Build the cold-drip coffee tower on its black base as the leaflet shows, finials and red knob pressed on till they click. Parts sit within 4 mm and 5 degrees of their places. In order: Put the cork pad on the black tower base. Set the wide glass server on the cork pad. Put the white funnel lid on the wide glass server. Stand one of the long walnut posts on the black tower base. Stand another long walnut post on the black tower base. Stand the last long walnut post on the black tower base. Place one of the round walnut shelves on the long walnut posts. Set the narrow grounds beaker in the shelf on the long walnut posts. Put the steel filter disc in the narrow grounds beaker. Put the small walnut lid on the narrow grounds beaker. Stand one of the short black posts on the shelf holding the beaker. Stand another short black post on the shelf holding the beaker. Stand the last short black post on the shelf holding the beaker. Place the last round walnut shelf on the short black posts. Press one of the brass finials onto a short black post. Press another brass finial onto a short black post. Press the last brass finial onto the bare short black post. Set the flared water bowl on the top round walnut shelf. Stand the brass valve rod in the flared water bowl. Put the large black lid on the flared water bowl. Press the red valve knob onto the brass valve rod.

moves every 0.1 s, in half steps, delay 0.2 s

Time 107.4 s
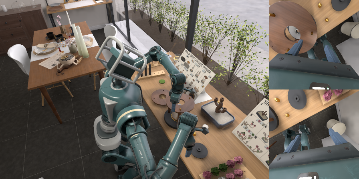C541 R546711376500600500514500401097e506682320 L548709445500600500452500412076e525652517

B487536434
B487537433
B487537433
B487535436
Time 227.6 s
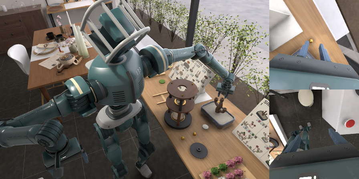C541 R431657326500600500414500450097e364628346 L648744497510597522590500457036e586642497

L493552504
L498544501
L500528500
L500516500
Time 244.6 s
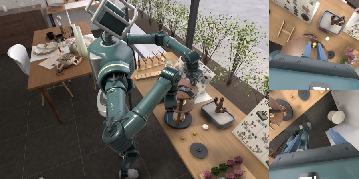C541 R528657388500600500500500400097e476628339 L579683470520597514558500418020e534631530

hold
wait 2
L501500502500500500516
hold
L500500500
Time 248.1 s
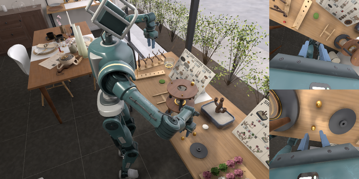C541 R562747420500600500571500430036e523654367 L518659557503600502558500418036e469626607

L460494555
L476496534499500503500
L488498516
hold
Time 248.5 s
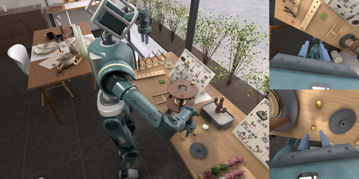C541 R562747420500600500571500430036e523654367 L508657570501600500558500418036e448627608

hold
hold
hold
R500510500
R498522501
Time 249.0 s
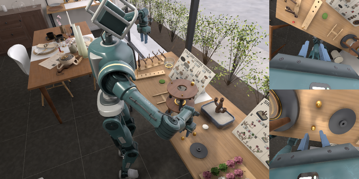C541 R562747420500600500571500430036e523654367 L507657572500600500558500418036e445627607

R497538502
R499550503
R499554503
R500548500
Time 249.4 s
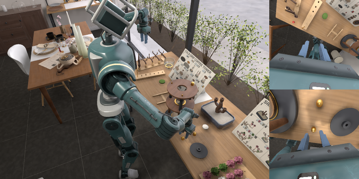C541 R561753420500600500571500430036e523656368 L507657572500600500558500418036e445627607

R499534498
R500518500
R500508500
hold
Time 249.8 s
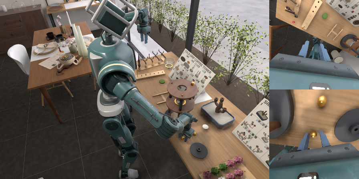C541 R561762420500600500571500430036e524661372 L507657572500600500558500418036e445627607

hold
R500500500500500500476
hold
hold
hold
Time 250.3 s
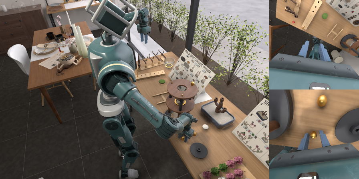C541 R561762420500600500571500430034e524662373 L507657572500600500558500418036e445627607

hold
hold
hold
R500500500500500500490
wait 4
R500492500e505490497
R500482500
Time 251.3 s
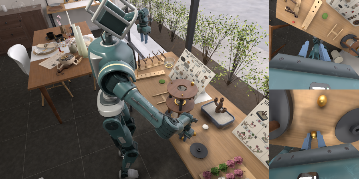C541 R561762420500600500571500430020e524662373 L507657572500600500558500418036e445627607

R500460500
R500438500
R500416500
R498402501
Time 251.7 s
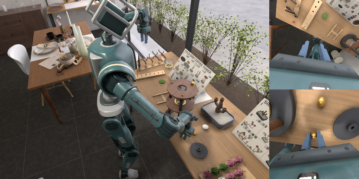C541 R561756420500600500571500430020e524659371 L507657572500600500558500418036e445628607

R498394501
R498392501
R500394500
R500394500e494450481
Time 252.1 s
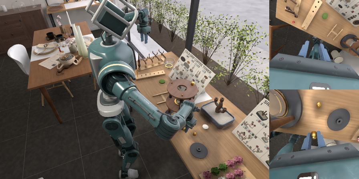C541 R561734420501600500571500430020e522650364 L507657572500600500558500418036e445628607

R499392498
R500392500498498501500
R498392501
R498394501
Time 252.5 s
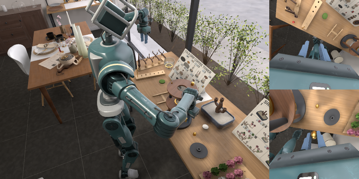C541 R561710420500600500571500430020e520639359 L507657572500600500558500418036e445628607

R499396503
R498402508
R492422530
R487448554
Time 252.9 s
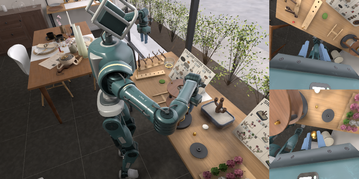C541 R561687421500600500571500430020e520632358 L507657572500600500558500418036e445628607

R482474577e545484543 L501500502
R476492595e554486559 Le500500500
R474500604
R473500605
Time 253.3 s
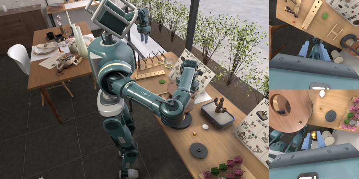C541 R558677434500600500571500430020e526627364 L507657572500600500558500418036e445627607

R473498605
R473502603
R476502599
R476500592
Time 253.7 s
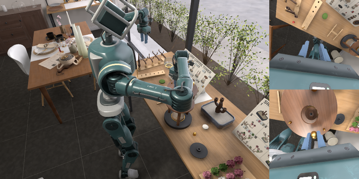C541 R551677457500600499571500430020e538626381 L507657572500600500558500418036e445628607

R481500568
R488500544
R495500519
hold
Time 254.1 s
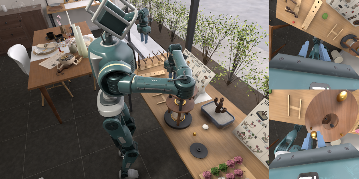C541 R547677475500600500571500430020e545626398 L507657572500600500558500418036e445628607

hold
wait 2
R501502502
R501506502
R501510502
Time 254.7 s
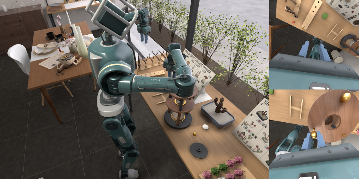C541 R546677476500600500571500430020e545626401 L507657572500600500558500418036e445628607

R503510501
R504510502
R502510503
R501510502
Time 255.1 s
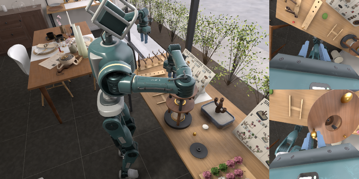C541 R547679476500600500571500430020e545627401 L507657572500600500558500418036e445628607

R500510500
R500512500
R500512500
R500510500
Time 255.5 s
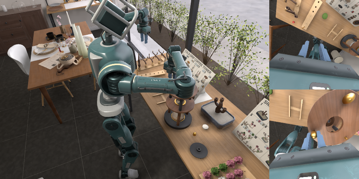C541 R547682477500600500571500430020e545628401 L507657572500600500558500418036e445628607

R500510500
R500510500
R500510500
R500510500
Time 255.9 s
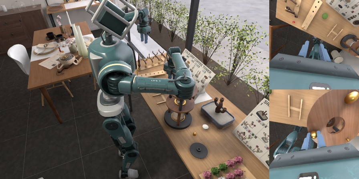C541 R547684477500600500571500430020e545630401 L507657572500600500558500418036e445628607

R500510500
R500508500
hold
hold
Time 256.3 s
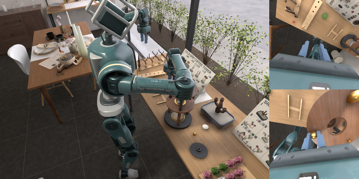C541 R547686477500600500571500430020e545631401 L507657572500600500558500418036e445628607

R500500500
hold
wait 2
R500500500500500500516
hold
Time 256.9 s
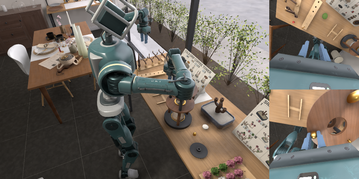C541 R547686477500600500571500430020e545631401 L507657572500600500558500418036e445628607

hold
hold
hold
hold
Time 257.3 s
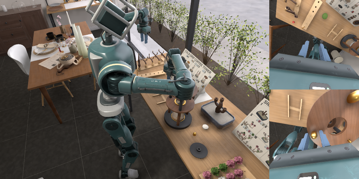C541 R547686477500600500571500430036e545631401 L507657572500600500558500418036e445628607

R500494500
R499484498
R501462495
R509444488500498500500
R523448468500492500500
R538462446500486500500
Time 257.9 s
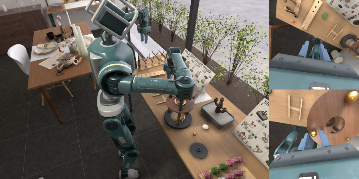C541 R547682476500600500571500430036e545629401 L507657572500600500558500418036e445628607

R551480425498482501500
R561494412500478500500
R563500409500476500500
R563500409500476500500
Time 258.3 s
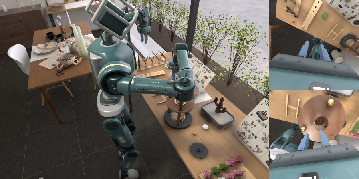C541 R555673465500600500578500437036e542625391 L507657572500600500558500418036e445628607

R563500409499478498500
R563500409499478498500
R563500409500476500500
R564500410500476500500
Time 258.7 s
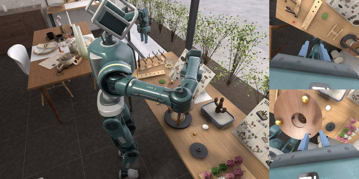C541 R569673445500600500587500451036e536626378 L507657572500600500558500418036e445628607

R560504415499478498500
R554514425499480498500
R537540449497486499500e492510491
R520568475498490501500e499516498
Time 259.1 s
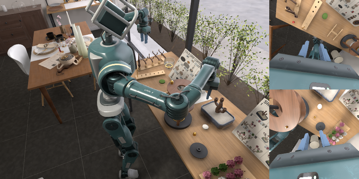C541 R583674426500600500594500467036e532627371 L507657572500600500558500418036e445628607

R503592498500496500500
R495604512
R492610518
R492610518
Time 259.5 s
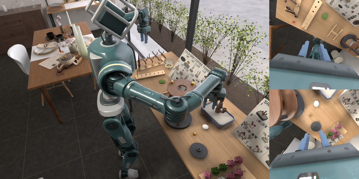C541 R588687419499600500597500475036e531631370 L507657572500600500558500418036e445627607

R491608517
R491610517
R491610517
R491608517
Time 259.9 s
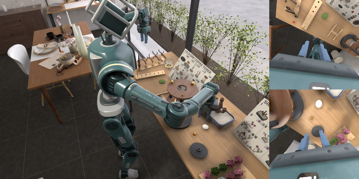C541 R586711423500600500597500475036e532641372 L507657572500600500558500418036e445627607

R493604516
R495596515
R494572510
R497546506
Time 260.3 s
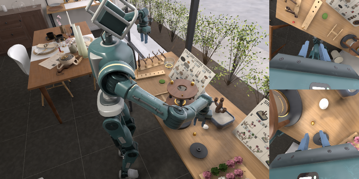C541 R584735426500600500597500475036e533652379 L507657572500600500558500418036e445627607

R499520503
R499506503
R500500500
hold
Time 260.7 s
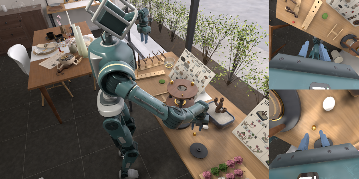C541 R583747428500600500597500475036e533658383 L507657572500600500558500418036e445627607

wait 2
R500508500
R500520500
R500536500
R500550500
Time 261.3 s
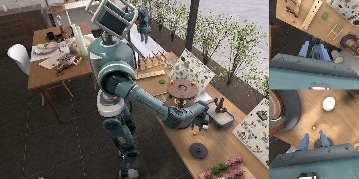C541 R583747428500600500597500475036e533658383 L507657572500600500558500418036e445627607

R498552501
R500546500
R502532499
R500518500
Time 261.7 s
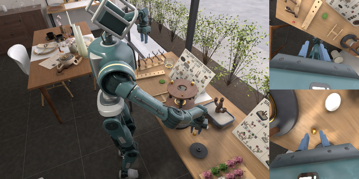C541 R583757428500600500597500475036e532663387 L507657572500600500558500418036e445627607

R500506500
hold
hold
R500500500500500500476
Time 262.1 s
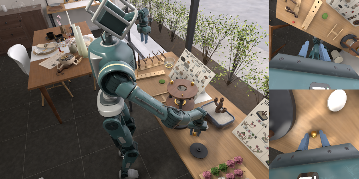C541 R583762428500600500597500475036e532666390 L507657572500600500558500418036e445627607

hold
hold
hold
hold
hold
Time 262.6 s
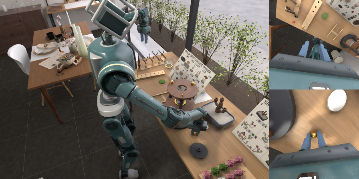C541 R583762428500600500597500475020e532666390 L507657572500600500558500418036e445627607

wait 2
R500492500
R500482500
R501462497
R502442496
R505420493
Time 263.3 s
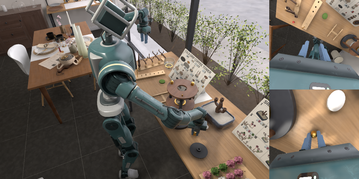C541 R583760428500600500597500475020e532665389 L507657572500600500558500418036e445627607

R505406488
R505398485e500444461
R506396487
R508396486
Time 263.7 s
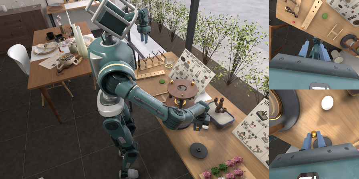C541 R584743426501600500597499475020e532656381 L507657572500600500558500418036e445627607

R505396485
R507394484
R508396486
R508396486
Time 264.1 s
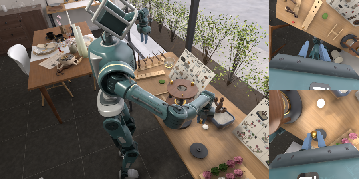C541 R585720423500600500597500475020e532645374 L507657572500600500558500418036e445628607

R508396486
R508396486
R503400489
R490416503
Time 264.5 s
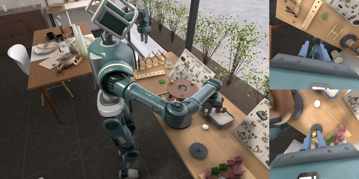C541 R587697420500600500597500475020e531636370 L507657572500600500558500418036e445628607

R474440519
R453466543e496480498
R435486560
R425498570
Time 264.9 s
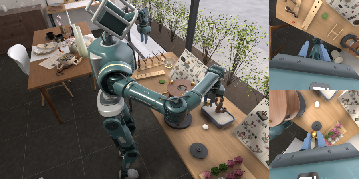C541 R585679421500600500597500475020e530629369 L507657572500600500558500418036e445628607

R423500571
R425502570
R433502564
R449500548
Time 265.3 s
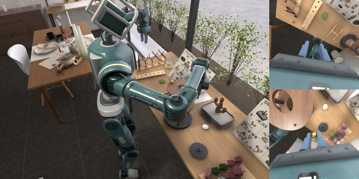C541 R570677435501600500597499474020e531628370 L507657572500600500558500418036e445628607

R467500531
R485500513
hold
R500500500
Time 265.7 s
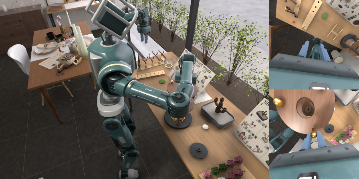C541 R558677445500600500597500474020e534628374 L507657572500600500558500418036e445628607

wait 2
R501502502
R503506501
R503510501
R501512502
